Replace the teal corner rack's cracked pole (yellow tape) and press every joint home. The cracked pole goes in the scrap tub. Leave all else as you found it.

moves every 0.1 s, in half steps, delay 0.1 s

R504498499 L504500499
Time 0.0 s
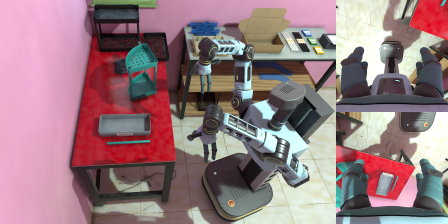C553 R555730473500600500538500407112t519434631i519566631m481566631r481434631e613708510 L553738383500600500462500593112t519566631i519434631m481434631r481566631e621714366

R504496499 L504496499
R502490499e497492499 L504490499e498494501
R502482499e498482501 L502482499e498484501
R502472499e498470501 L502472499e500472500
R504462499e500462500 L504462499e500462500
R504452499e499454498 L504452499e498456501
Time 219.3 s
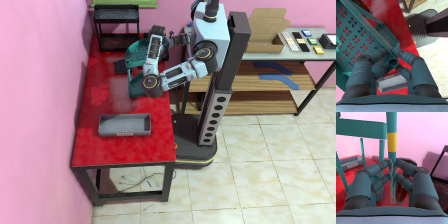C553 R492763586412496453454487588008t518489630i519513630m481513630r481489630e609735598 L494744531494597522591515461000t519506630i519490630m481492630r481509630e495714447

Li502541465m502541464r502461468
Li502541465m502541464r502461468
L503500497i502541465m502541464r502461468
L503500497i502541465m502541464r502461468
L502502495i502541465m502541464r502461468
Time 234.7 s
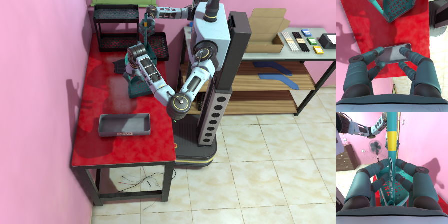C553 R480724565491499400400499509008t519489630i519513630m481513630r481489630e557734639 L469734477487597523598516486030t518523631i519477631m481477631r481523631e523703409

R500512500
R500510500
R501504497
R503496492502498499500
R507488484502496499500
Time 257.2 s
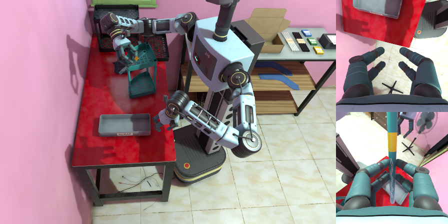C553 R468707475552554434435476428008t519489629i519513630m481513630r481489630e481716563 L510734403478596516594516531030t518523631i519477631m481477631r481523631e590703367

hold
hold
hold
hold
hold
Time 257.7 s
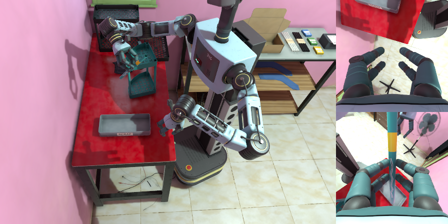C553 R469707470555554436437476426008t519489629i519513630m481513630r481489630e480716557 L514734400478596514593516534030t518523631i519477631m481477631r481523631e595703365

hold
hold
hold
hold
hold
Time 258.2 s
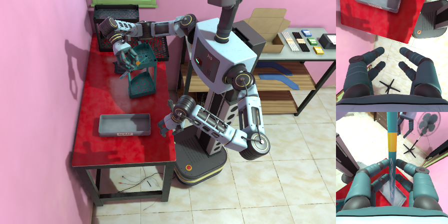C553 R469707470555554436437476426008t519489629i519513630m481513630r481489630e480716557 L514734399478596515592516534030t518523631i519477631m481477631r481523631e595703365

hold
hold
Re497480514
Re494456530
Re494440539
Re495434538
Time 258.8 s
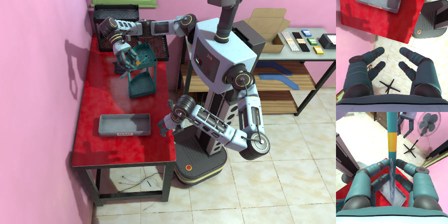C553 R469707470555554436437476426008t519489629i519513630m481513630r481489630e479713559 L514734399478596515592516534030t518523631i519477631m481477631r481523631e595703365

Re498436535
Re497434527
Re500442522
hold
hold
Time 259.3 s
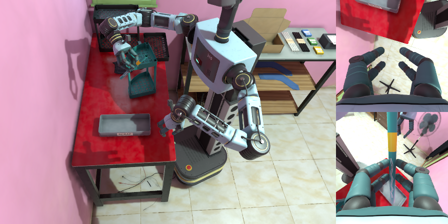C553 R469707470555554436437476426008t519489629i519513630m481513630r481489630e479699567 L514734399478596514592516534030t518523631i519477631m481477631r481523631e595703365

hold
hold
R500510500501498504500
R499522496505496507500
R495544491508490514500
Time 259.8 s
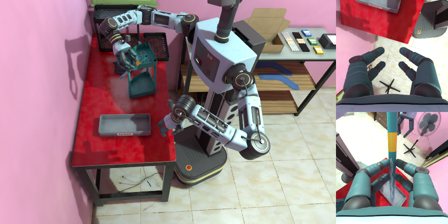C553 R469708470554555436438475426008t519489629i519513630m481513630r481489630e479697567 L514734399478596514592516534030t518523631i519477631m481477631r481523631e595703365

R491562488512486521500e486500469
R487584483517482528500
R487598482519480531500
R484608480520478535500
R484612480521478537500
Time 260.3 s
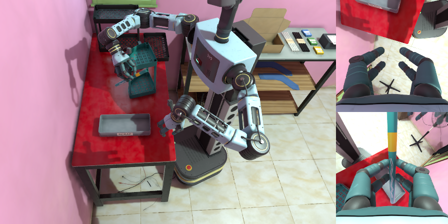C553 R466724467551569449451474417008t519489629i519513630m481513630r481489630e477699561 L514734399478596514592516534030t518523631i519477631m481477631r481523631e595703365

R484612480523478536500
R484612480523478536500e487508445
R483612479523476538500
R483612479521476539500
R483612479521476539500
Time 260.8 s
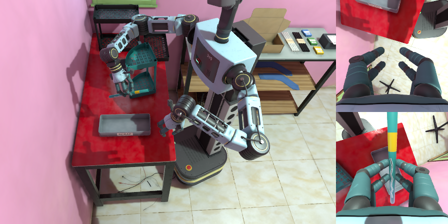C553 R462749463537588470473479406008t519489629i519513630m481513630r481489630e474702550 L514734399478596514592516534030t518523631i519477631m481477631r481523631e595703365

R484614480521478537500
R484614480521478537500
R484614480521478537500
R487612482520478535500
R487608482517480534500e511524434
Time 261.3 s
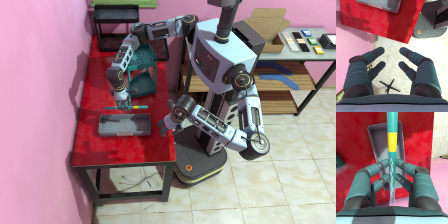C553 R457774459517598489494490401008t519489629i519513630m481513630r481489630e474707537 L514734399478596514592516534030t518523631i519477631m481477631r481523631e595703365

R490598485515482528500
R492582490511486524500
R496560495
R499542498503496507500
hold
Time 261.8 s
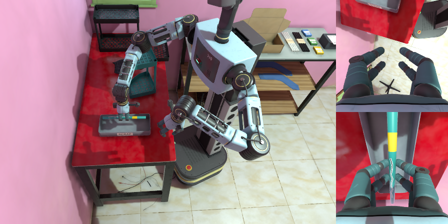C553 R455791456501600500506500400008t519489629i519513630m481513630r481489630e476712526 L514734399478596514592516534030t518523631i519477631m481477631r481523631e595703365

hold
R501502502
hold
hold
hold
R501512502
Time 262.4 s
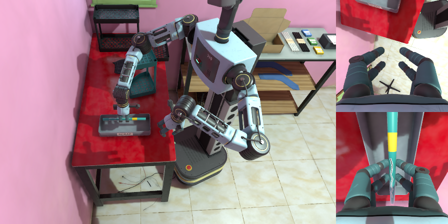C553 R455795456500600500507500400008t519489629i519513630m481513630r481489630e477713525 L514734399478596515592516534030t518523631i519477631m481477631r481523631e595703365

R503526501
R503546501
R502560499499500503500
R500566500
R503564501
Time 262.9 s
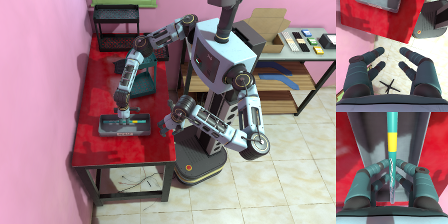C553 R455803456500600500507500400008t519489629i519513630m481513630r481489630e479717522 L514734399478596514592516534030t518523631i519477631m481477631r481523631e595703365

R503552503
R503540501t500522488i499465478m499466478r499532479
R501526502t500508497i500487495m500487495r500512495
R501514502t500499500i500501500m500501500r500499500
R501506504500500500500t500497500i500503500m500503500r500497500
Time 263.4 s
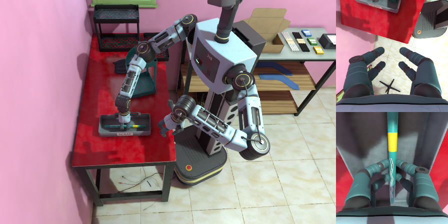C553 R455813455499600500507500400009t519488630i519514631m481514631r481488630e483722518 L514734399478596515592516534030t518523631i519477631m481477631r481523631e595703365

Rt500495500i500504500m500505500r500495500
Rt500489501i500509500m500509500r500489500
Rt500489501m500509500
Rt500493501i500506500m500506500
Rr500497500
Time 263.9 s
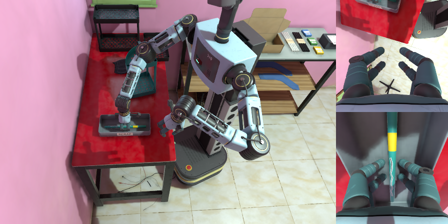C553 R455813456499600500507500400029t519477631i519523631m481523631r481478631e483723518 L514734399478596515592516534030t518523631i519477631m481477631r481523631e595703365

hold
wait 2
R501482502
R501464502
R501436502e477468519
R501414502e471454526
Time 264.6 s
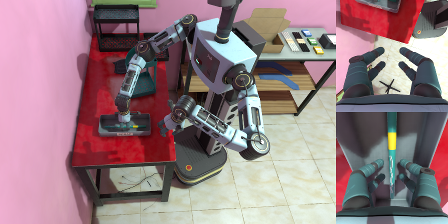C553 R455810456499600500507500400032t519476631i519524631m481524631r481476631e482722519 L514734399478596515592516534030t518523631i519477631m481477631r481523631e595703365

R501398504
R501392504
R503390503
R503390501
R503390501
